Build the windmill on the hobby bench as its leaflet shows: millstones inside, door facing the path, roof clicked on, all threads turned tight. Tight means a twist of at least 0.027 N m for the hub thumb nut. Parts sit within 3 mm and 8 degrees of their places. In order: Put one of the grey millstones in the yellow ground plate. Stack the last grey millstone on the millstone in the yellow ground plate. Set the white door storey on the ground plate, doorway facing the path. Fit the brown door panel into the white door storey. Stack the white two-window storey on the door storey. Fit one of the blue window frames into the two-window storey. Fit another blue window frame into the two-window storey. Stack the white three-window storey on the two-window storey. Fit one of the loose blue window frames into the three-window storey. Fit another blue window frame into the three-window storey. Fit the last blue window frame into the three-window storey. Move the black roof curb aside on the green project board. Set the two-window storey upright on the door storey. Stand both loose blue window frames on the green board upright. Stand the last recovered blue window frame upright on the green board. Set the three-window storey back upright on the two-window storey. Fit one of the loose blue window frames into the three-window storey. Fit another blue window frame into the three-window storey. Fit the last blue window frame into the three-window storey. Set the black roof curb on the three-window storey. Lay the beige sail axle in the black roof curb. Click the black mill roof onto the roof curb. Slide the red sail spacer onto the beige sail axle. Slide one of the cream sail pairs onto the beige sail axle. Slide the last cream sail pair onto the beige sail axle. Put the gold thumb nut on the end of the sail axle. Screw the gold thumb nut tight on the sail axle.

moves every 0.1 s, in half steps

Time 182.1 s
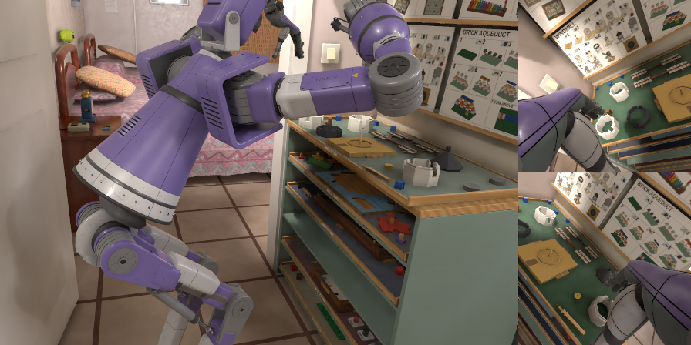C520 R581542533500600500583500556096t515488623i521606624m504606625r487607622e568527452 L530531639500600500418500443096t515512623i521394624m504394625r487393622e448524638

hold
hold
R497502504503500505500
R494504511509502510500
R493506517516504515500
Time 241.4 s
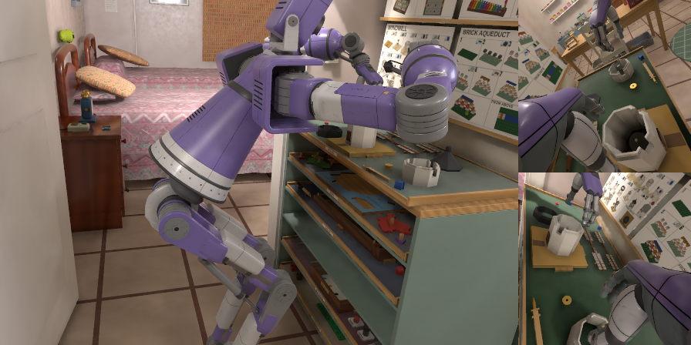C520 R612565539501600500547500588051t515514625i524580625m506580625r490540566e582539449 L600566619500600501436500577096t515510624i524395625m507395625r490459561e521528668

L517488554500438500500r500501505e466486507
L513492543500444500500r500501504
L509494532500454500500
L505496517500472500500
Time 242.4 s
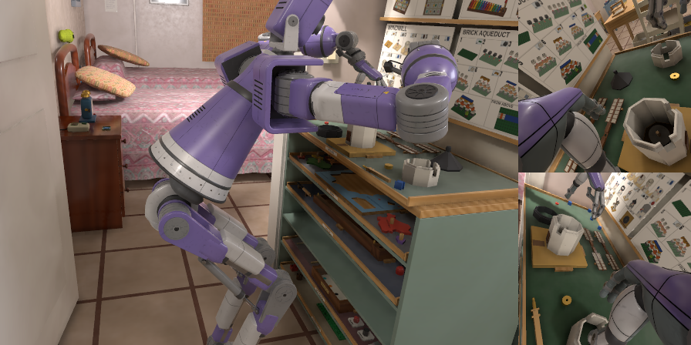C520 R612565539501600500547500588051t515514625i524580625m506580625r490540566e582539449 L603565627500600500412500547096t515511624i523395625m507395625r490460566e515525670

hold
hold
R500496500 L500498500
R500486500e505506505 L500488500e503516505
R498472500e507504509 L500470498500500498500e507520505
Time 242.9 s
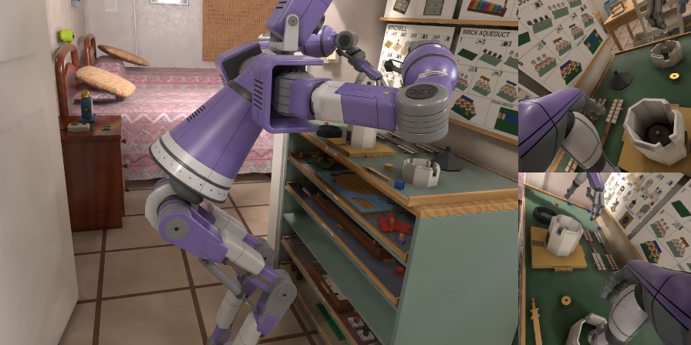C520 R612564539501600500547500588051t515514625i524580625m506580625r490540566e582540449 L602563627500600500412500547096t515511624i523395625m507395625r490460566e515527670

R500458500e506494511 L500456500e510510502
R500446500e508486515 L500444500e512498498
R500444500e508480515 L500444500e513492496
R500450500e504476513 L500450500e511486496
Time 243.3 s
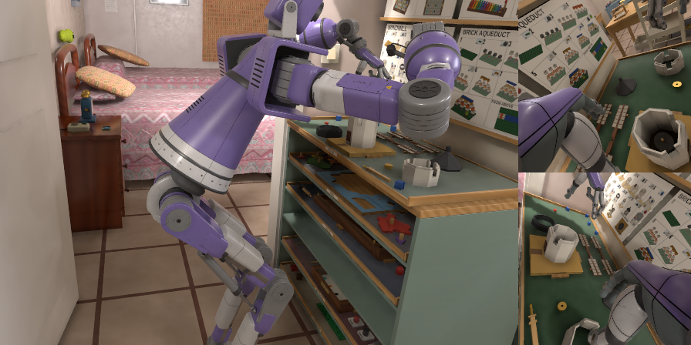C520 R612553539501600500547499588051t515514625i524580625m506580625r490540566e584537452 L602553627501600501411501547096t515511624i523395625m507395625r490460566e518527670

R500450500e502472511 L500450500e509482495
R500454500e502472511 L500454500e509480495
R500456502e502474511 L500458500e509482493
R500458500e500476510 L500460500e509486493
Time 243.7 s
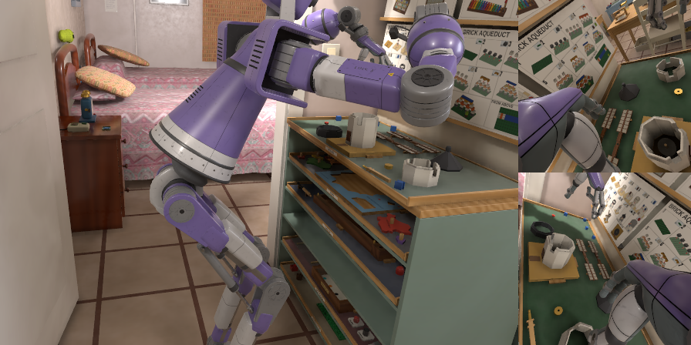C520 R612543539501600500547500588051t515514625i524580625m506580625r490540566e584531454 L602543627501600501412500547096t515511624i523395625m507395625r490460566e520523668

R500462500e498478510 L500462500e510488491
R500474500e497484508 L500474500e508494491
R502490502e499498508 L502492500e510508491
Re501506506 L502502500500500502500e509514495
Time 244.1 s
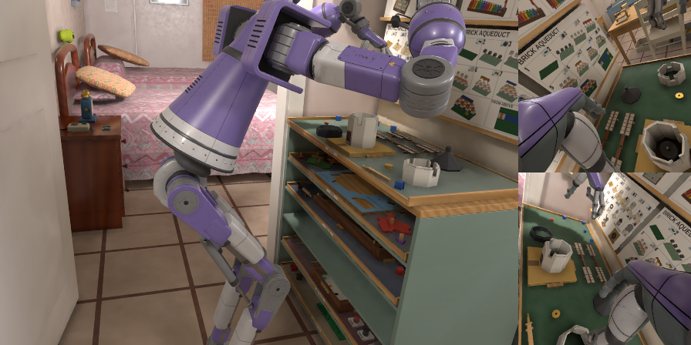C520 R612538539501600500547499588051t515514625i524580625m506580625r490540566e584528456 L602537627501600500412501547096t515511624i523395625m507395625r490460566e521522667

R500502500
R500498500500500500500
hold
R500498500
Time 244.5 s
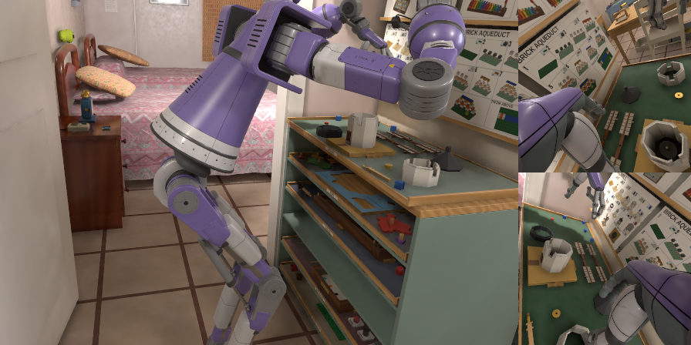C520 R612538539500600500547500588051t515514625i524580625m506580625r490540566e584529457 L603538627500600500412500547096t515511624i523395625m507395625r490460566e522523666

B501503500
B503509500
B505517499
B507524499
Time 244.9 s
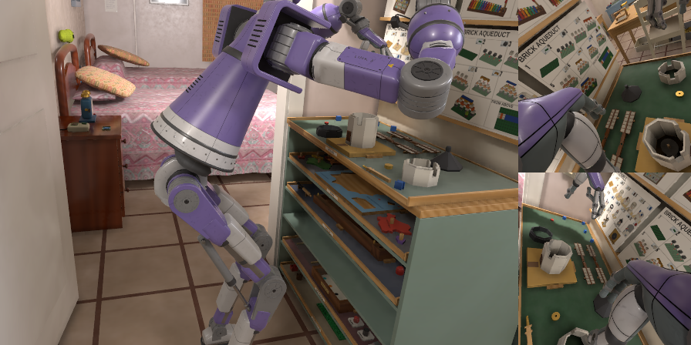C520 R612538542500600500547500588051t515514625i524580625m506580625r490540566e584529460 L603538630500600501412500547096t515511624i523395625m507395625r490460566e522523670

B509529499
B511533499
B511535499
B511534499
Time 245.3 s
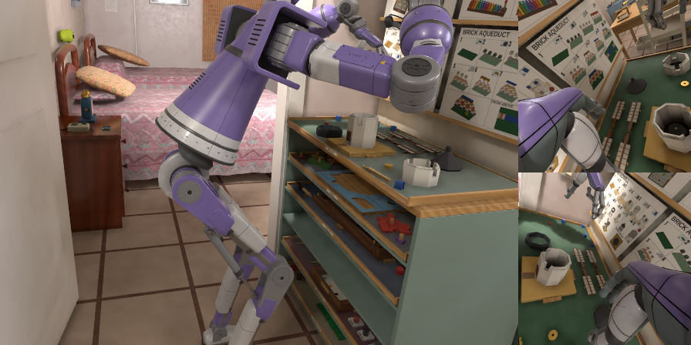C520 R612538556500600500547500588051t515514625i524580625m506580625r490540566e584529473 L603538644500600500412500547096t515511624i523395625m507395625r490460566e523523684

B511533498
B510531498
B508526499
B506520500
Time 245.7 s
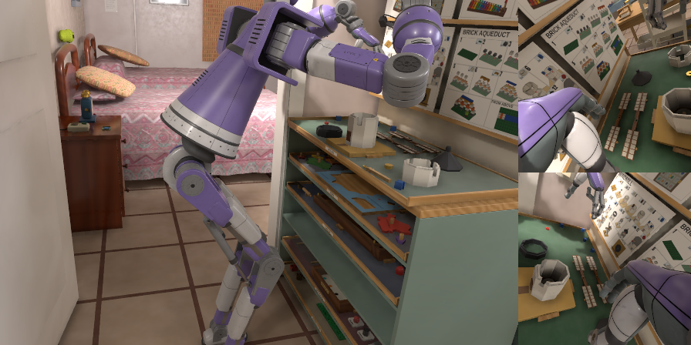C520 R613538569500600500548500588051t515514625i524580625m506580625r490540566e584529487 L604538657500600500412500547096t515511624i523395625m507395625r490460566e523523697

B504513500
hold
hold
hold
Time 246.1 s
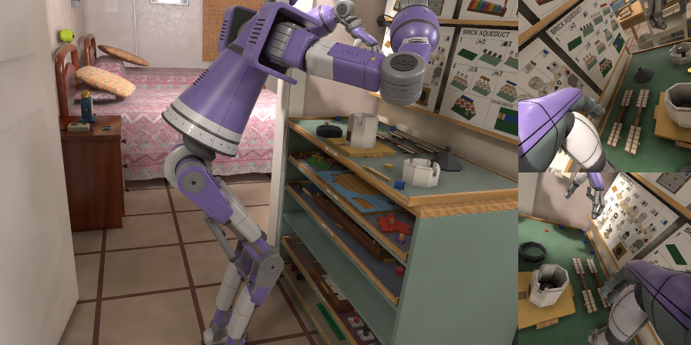C520 R612538572500600500548500588051t515514625i524580625m506580625r490540566e584529490 L604538661500600500412500547096t515511624i523395625m507395625r490460566e524523700

hold
hold
hold
hold
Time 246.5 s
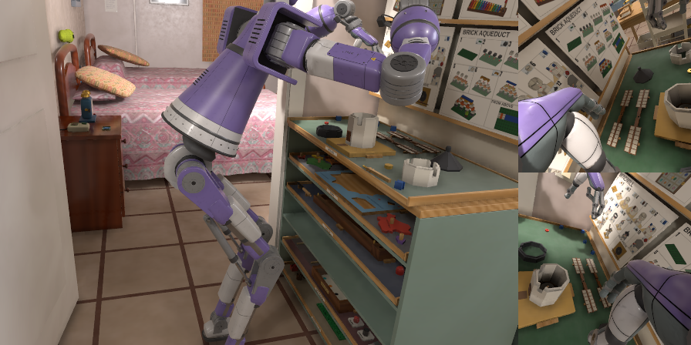C520 R612538572500600500548500588051t515514625i524580625m506580625r490540566e584529490 L604538660500600500412500547096t515511624i523395625m507395625r490460566e524523700

hold
R508516479497508506500t500505500i500495500m500495500
R515532458492518509500t500511500i500489500m500489500
R517550436490524513500t500512500i500488500m500488500
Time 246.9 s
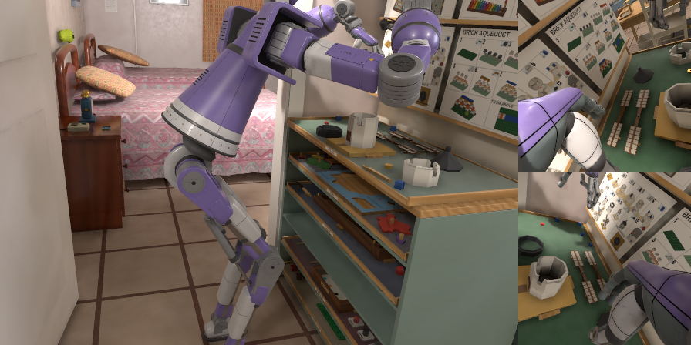C520 R614542566496600497555505584038t515520625i524573626m506573625r490540566e582529487 L604538660500600500412500547096t515511624i523395625m507395625r490460566e524523700

R512560425490522511500t500511500i500489500m500490500
R503566421493520507500t500504499i500498499m500498499
R495568420495518503500t500500499i500498500m500498500
R489568419498516500500t500500499
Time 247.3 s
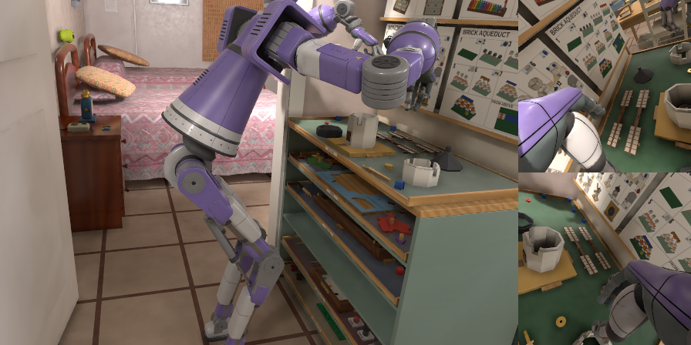C520 R614556550490599494566511575026t515526624i524567625m506567625r490540566e569529475 L604538660500600500412500547096t515511624i523395625m507395625r490460566e523523700

R485566420501514496500t500506499i500496500m500496500r500500499
R479566419501512494500t500500501i500498500m500499500r500500501
R477566421503512492500t500500501m500499500r500500501
R475568421506510491500t500504499i500497499m500497499r500500499
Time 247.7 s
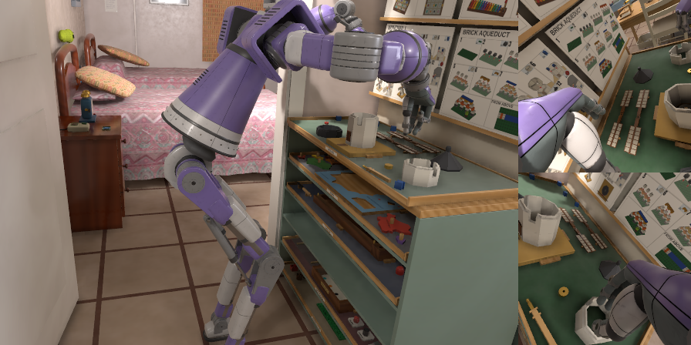C520 R610570533494600496572507569022t515527624i524564625m506565625r490540566e550516463 L604538660500600500412500547096t515511624i523395625m507395625r490460566e523523700

R474570423506510491500t500501500i500501500m500501500r500500499e422420479
R476572427505510493500i500501500m500501500r500500499
R478572438505508495500r500500501
R483572455505506497500
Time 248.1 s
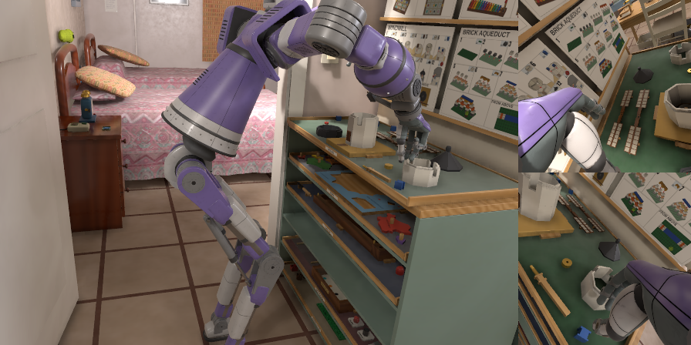C520 R605585519499600500577501564021t515529624i524565625m506565625r490540566e538503461 L604538660500600500412500547096t515511624i523395625m507395625r490460566e523523700

R492562476503506496500
R497538493
hold
R500502500
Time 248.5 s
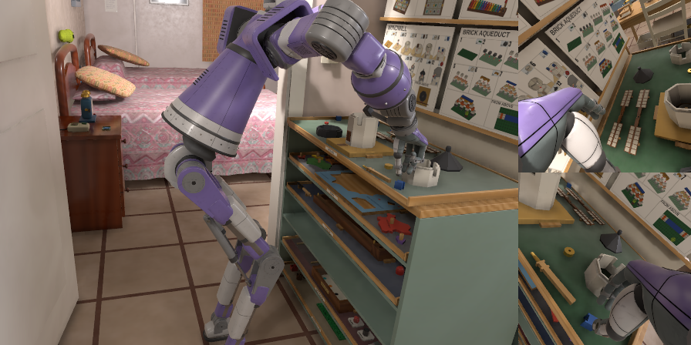C520 R604592518500600500578499563021t515529624i524565625m506565625r490540566e538504461 L604538660500600500412500547096t515511624i523395625m507395625r490460566e523523700

R500500500
R500502500
R498516500
R496530499
R498536500
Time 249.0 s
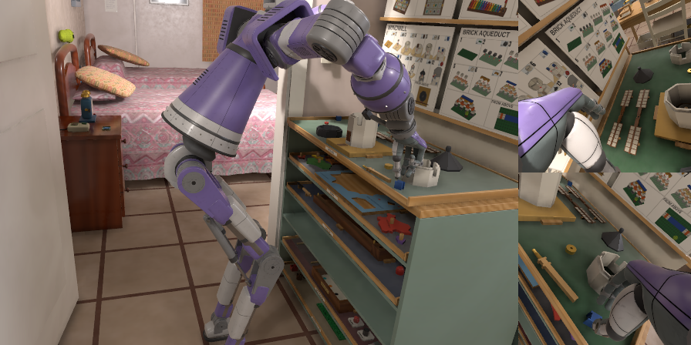C520 R604595518500600500578500563021t515529624i524565625m506565625r490540566e539506461 L604538660500600500412500547096t515511624i523395625m507395625r490460566e523523700

R500534498
R500522500
hold
hold
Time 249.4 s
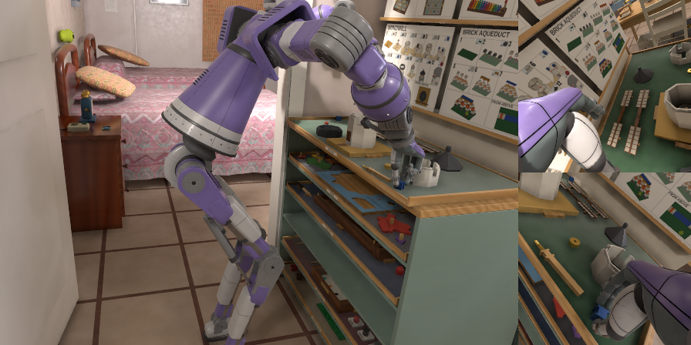C520 R604600517500600500578500563021t515529624i524565625m506565625r490540566e541509461 L604538660500600500412500547096t515511624i523395625m507395625r490460566e523523700

hold
Rt500505500i500496500m500496500
hold
Rt500505500i500496500m500496500
Rt500504500i500495500m500496500
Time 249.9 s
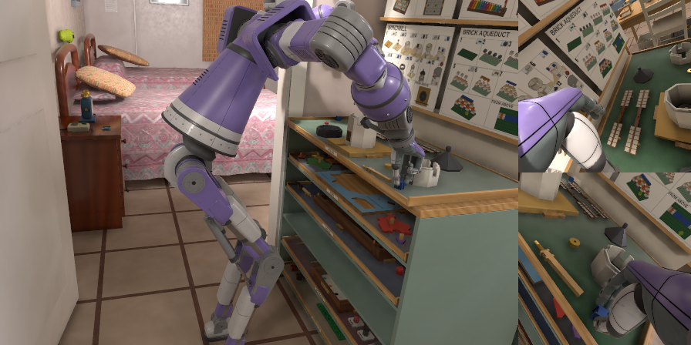C520 R604600517500600500578499563014t515533624i524561625m506561625r490540566e541509461 L604538660500600500412500547096t515511624i523395625m507395625r490460566e523523700

Rt500499500m500495500
Rt500502500i500499500m500499500
Rt501508498i499499499m500499499r500500499
Rt501514496i499498499m500498498r500500497
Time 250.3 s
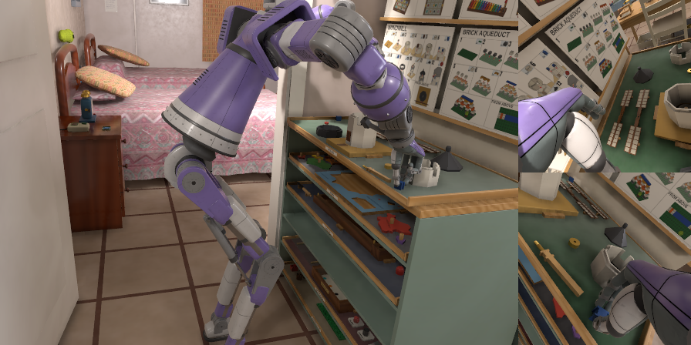C520 R604600517500600500578499563013t515532625i524560626m506560625r490540566e541509461 L604538660500600500412500547096t515511624i523395625m507395625r490460566e523523700

R500486500i499496498m500496498
R502462502i499493498m499494498r500500497
R503442509506500499500r500500497
R503438519514498498500
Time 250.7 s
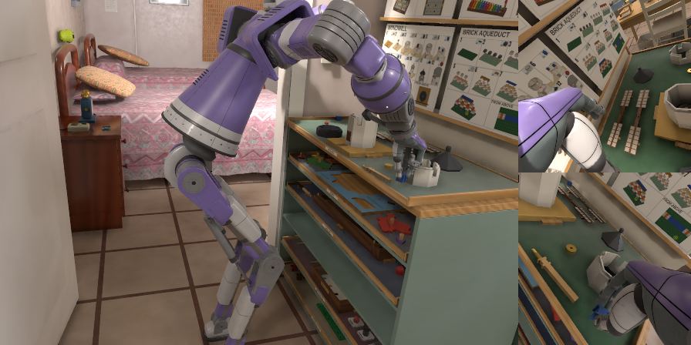C520 R604593518501600502578498562011t515535624i523560625m506560625r490540562e539505461 L604538660500600500412500547096t515511624i523395625m507395625r490460566e523523700

R504444525518494499500r500500497e488478502
R504458527519490497500
R502466527519486495500r500501497
R499470528521482495500
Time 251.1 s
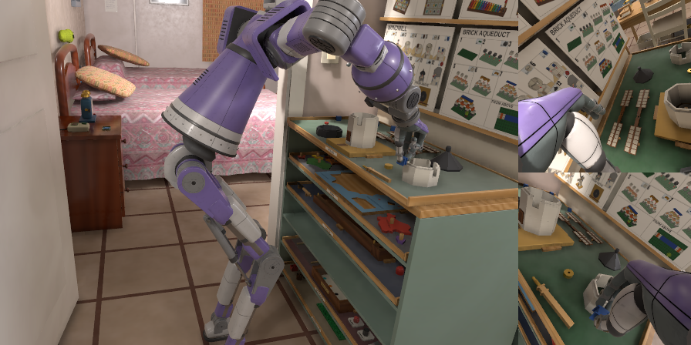C520 R605583524502599515574488567011t515534624i523560625m506560625r490541559e536502461 L604538660500600500412500547096t515511624i523395625m507395625r490460566e523523700

R498468538524476492500
R496466550528472488500r500501498
R493464566529466485500
R489464579530458481500
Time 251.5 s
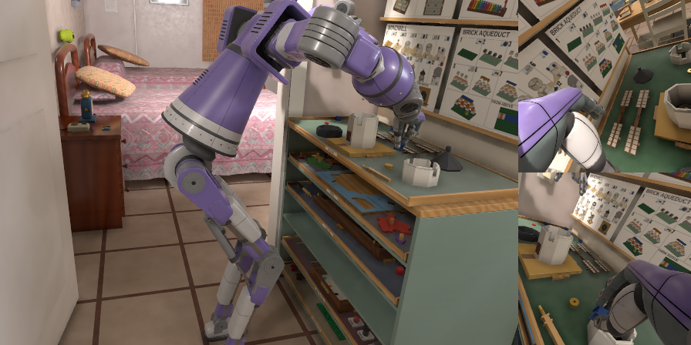C520 R604576535506594533558470576011t515534624i523560625m506560625r490542557e535509459 L604538660500600500412500547096t515511624i523395625m507395625r490460566e523523700

R483468592524452476500
R479470600519450471500
R474474609511446469500
R471476613503446470500
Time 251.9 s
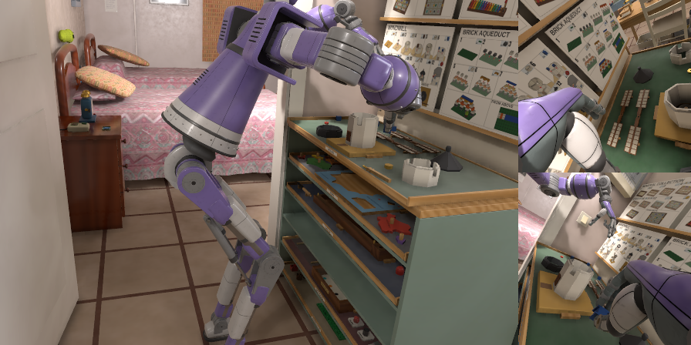C520 R600569555508587548521451585011t515534624i523560625m506560625r490542556e545517461 L604538660500600500412500547096t515511624i523395625m507395625r490460566e524523700

R471480615492444472500
R471480613484444473500
R474482605478446476500e614516574
R474482605473446479500e622502595
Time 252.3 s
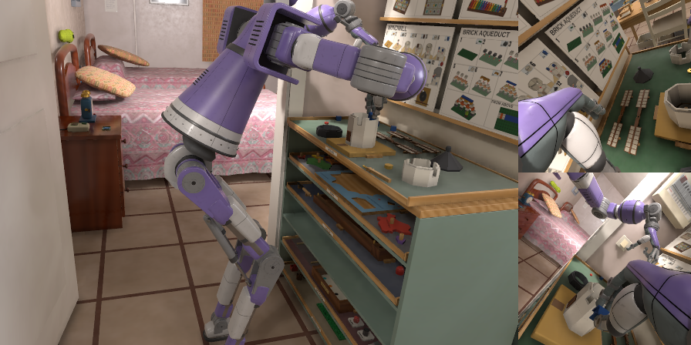C520 R594566579506590542476460589011t515534624i523560625m506560625r490542556e567523473 L604538660500600501412500547096t515511624i523395625m507395625r490460566e524523700

R480486596472450485500e614490608
R481488590469452489500
R482488586469452491500
R482490584469452493500
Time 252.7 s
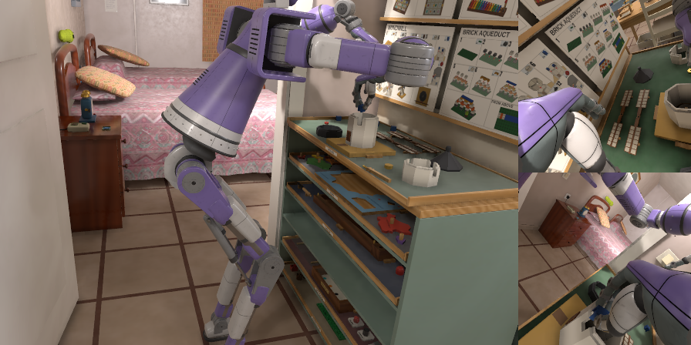C520 R590563597503597523442483580011t515534624i523560625m506560625r490542556e590520498 L604538660500600501412500547096t515511624i523395625m507395625r490460566e524523700

R485494579470452495500
R488500575472450497500e542476649
R490510563478454498500
R495526542486464500500
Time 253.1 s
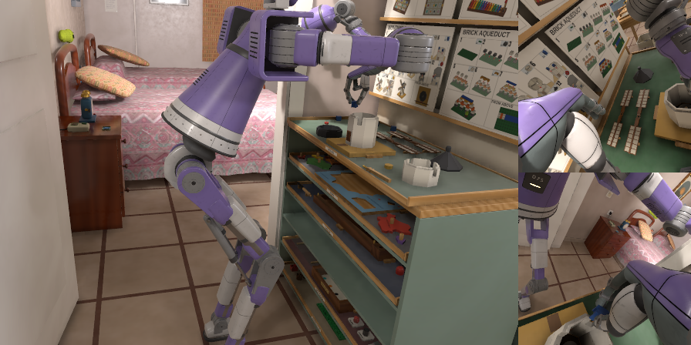C520 R588563612500600503418498557011t515534624i523560625m506560625r490542556e599516527 L604538660500600500412500547096t515511624i523395625m507395625r490460566e524523700

R497528520492478501500
R499516506498490500500
hold
hold
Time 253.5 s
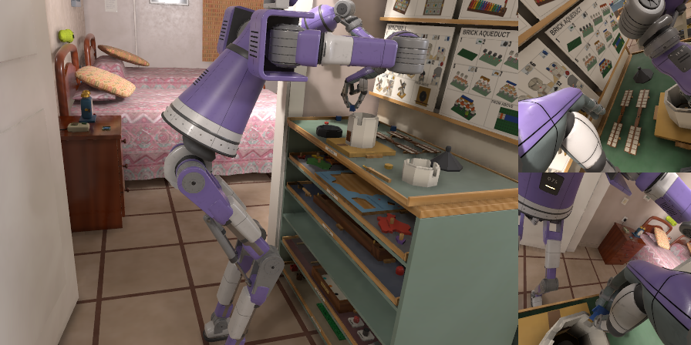C520 R588567614500600500412500548011t515534624i523560625m506560625r490542556e600518534 L604538660500600500412500547096t515511624i523395625m507395625r490460566e524523700

hold
R500508500500498502500
R500516500499496504500
R500516502
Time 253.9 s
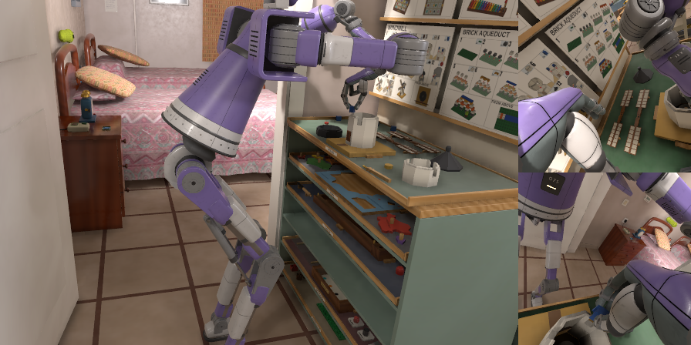C520 R587569614498600500412499547011t515534624i523560625m506560625r490542556e600520535 L604538660500600500412500547096t515511624i523395625m507395625r490460566e524523700

R500512502
R500510500
R500510498t500511497m500494497r500501499
hold
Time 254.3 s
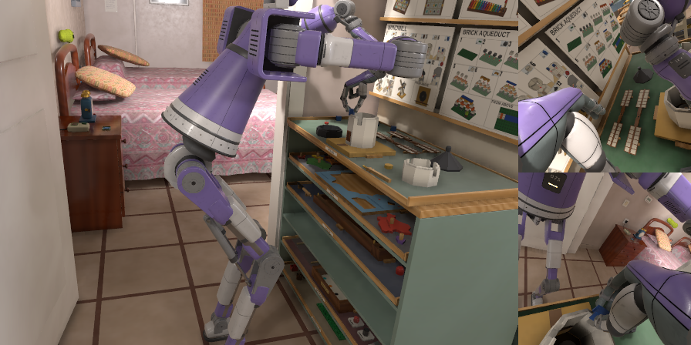C520 R587571614498600500411498546011t515534624i523560625m506560625r490542556e600521535 L604538660500600500412500547096t515511624i523395625m507395625r490460566e524523700

R500502500
hold
hold
R500512500498500500500
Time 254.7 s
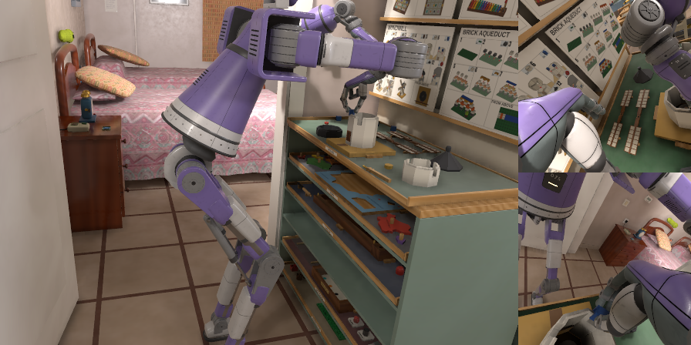C520 R587571614498600500411498546011t515534624i523559625m506559625r490543555e600521535 L604538660500600500412500547096t515511624i523395625m507395625r490460566e524523700

R500522500
R500524502498500500500
R500516502498500500500
R500510500
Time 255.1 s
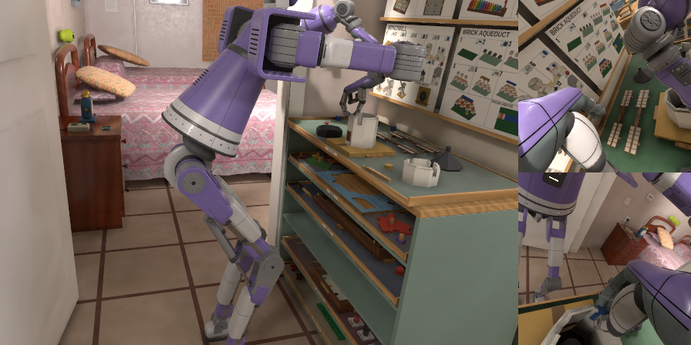C520 R587576615498600498411499546011t515534625i523559625m506559625r490543555e599523536 L604538660500600500412500547096t515511624i523395625m507395625r490460566e524523700

hold
R500502500
hold
Rt500509498i500496499m500496499 L500504502500498498500t500495501i500503501m500502500
Rt500503499i500499499m500499499 L502522511503490492500t500489501i500508501m500508500
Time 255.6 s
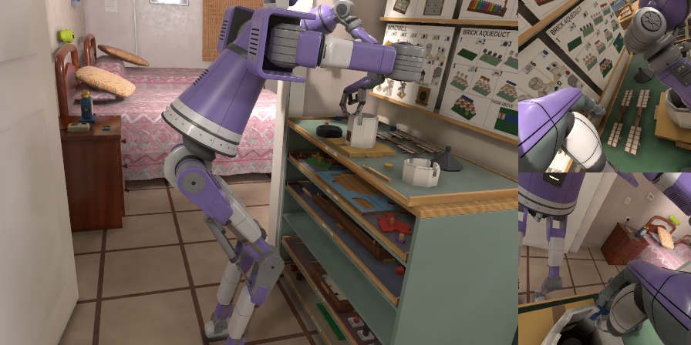C520 R587576615498600498411499546011t515534625i524559625m506560625r490543555e599524536 L604538661501600501411501546096t515508624i523397625m507396625r490460566e523523700

Rt500499500i500501500m500501500 L507544521505480485500t500486501i500512501m500512500
Rt500499500i500501500m500501500 L514570529508474479500t500488500i500510500m500512500
R500496500t500498500i500502500m500502500 L521586534508470475500t500490500i500509499m500512500
R500480500t500498500i500503500m500503500e502484502 L527594535509468473500t500489500i500509500m500512500
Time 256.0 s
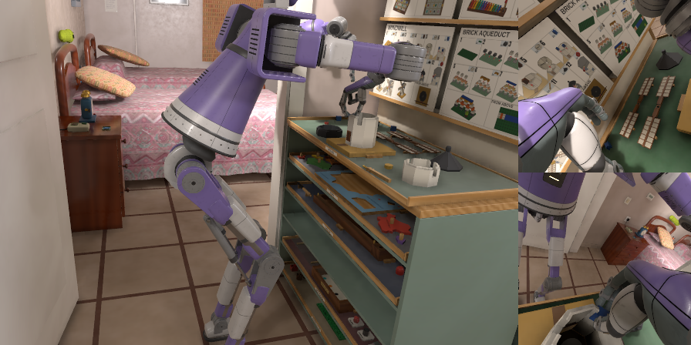C520 R587575615498600498411499546015t515531625i524561625m506561625r490543555e599523536 L608553667515599507405513529066t515493625i523411626m507412625r490460566e515529703

R502462498500502500500t500494500i500506500m500506500r500499502e502474500 L531590535506468475500t500487500i500510500m500512500
R507450493500514500500r500499505e501468480 L538588541506470477500t500489500i500511500m500512500
R517444483500530500500r500497506 L545582546505470481500t500491500i500511500m500512500
R534450465500546500500r500498507 L548572551504470487500t500491500i500512500m500512500
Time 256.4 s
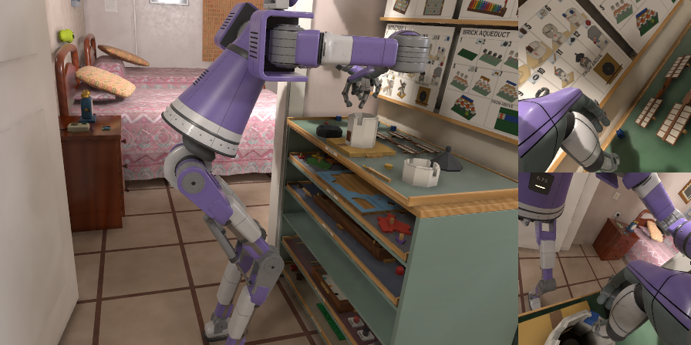C520 R590565612498600498419500558026t514526625i524567625m506567625r490541561e600517532 L616570676527595516404526509039t515480625i523424626m507427626r490460566e511537702

R551456450500556500500i500501500r500499505 L553564559506472491500t500501500i500502500m500501500
R561468439500560500500r500500504e483476408 L556558568505474493500t500495499i500504499m500503499r500500499
R565474436500560500500e477476409 L557554572505478497500t500498500i500504500m500503500r500500501
R566480432500560500500e472482412 L553552574502484498500t500495500i500506500
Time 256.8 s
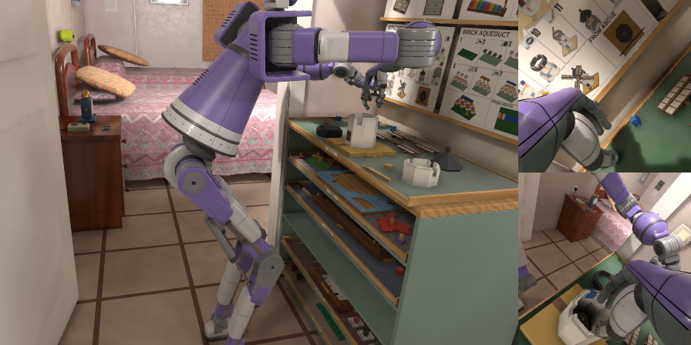C520 R602558600498600499451500587026t514526625i524567625m506567625r490540565e596512513 L628582690527594523405529493029t515476625i523430626m507432625r490460566e517544698

R568484432500558498500r500500501e470488422 L549552571502488500500t500497500r500500501
R568486430500558498500e467488428 L537554557t500493499i500503499m500503499r500500499
R570486431500560498500 L528548539t500499500i500501500m500501500r500500499
R566488432498558498500 L513532518
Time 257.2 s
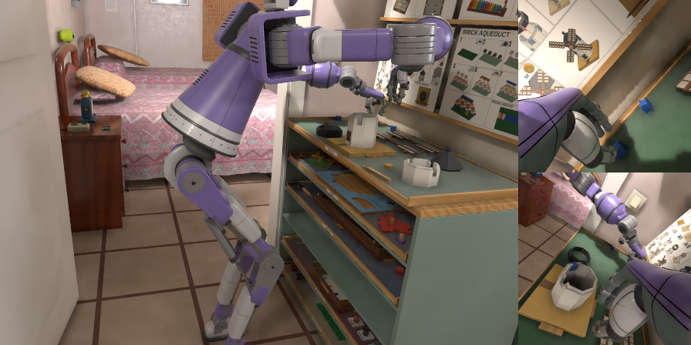C520 R616555585499600500492500600026t514526625i524567625m506567625r490540566e589510497 L635593700526594524405529490022t515471624i523434625m507434625r490460566e524548694

R563488435498558498500 L505510507
R561490437500560498500
R556492442500558498500
R544492457500552498500e480490474
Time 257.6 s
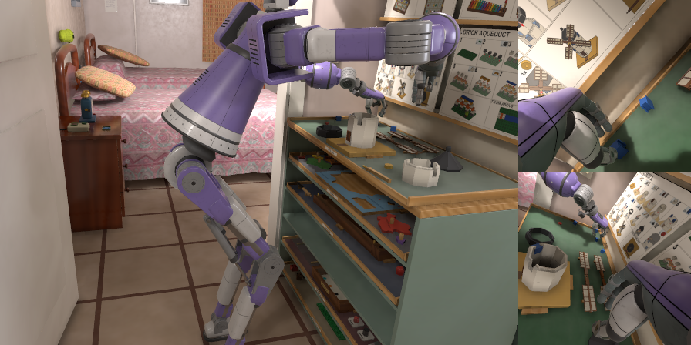C520 R629553572500600500533500594026t514526625i524567625m506567625r490540566e583509488 L635593701526593524405529490024t515473625i523434626m507434625r490460566e525548693

R529494472500542500500e484488485
R514498488500526500500e493492493
Re498494500 L500502500
hold
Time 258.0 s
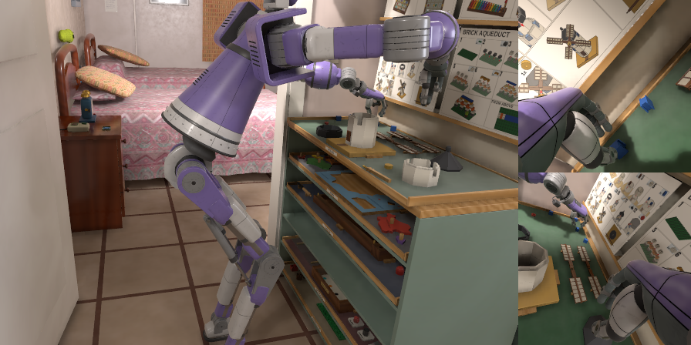C520 R631553570500600500548500588026t514526625i524567625m506567625r490540566e581507486 L635593701526593524405529490024t515473625i523434626m507434625r490460566e525548693

hold
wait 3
L502500500
hold
hold
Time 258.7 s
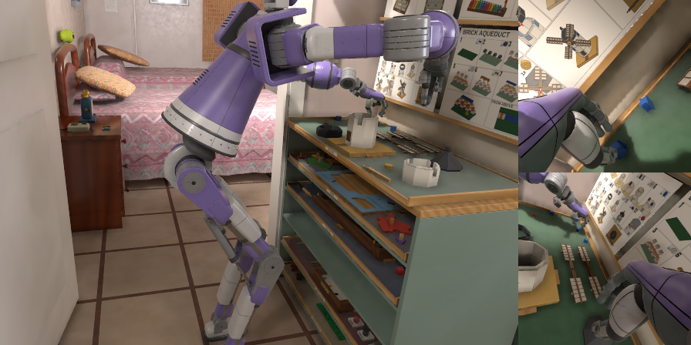C520 R631553570500600500547500588026t514526625i524567625m506567625r490540566e581507486 L635593701526593524405529490024t515473625i523434626m507434625r490460566e525548693

hold
L504516503
L507534507502500502500
L509540510
L507532509
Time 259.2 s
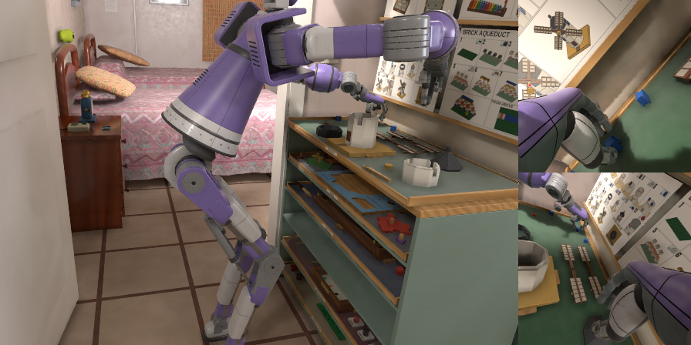C520 R631553570500600500547500588026t514526625i524567625m506567625r490540566e581507486 L636598702525594525405528490024t515473625i523434626m507434625r490460566e527550691

L503518505
hold
hold
hold
Lt500495500i500506500m500505500
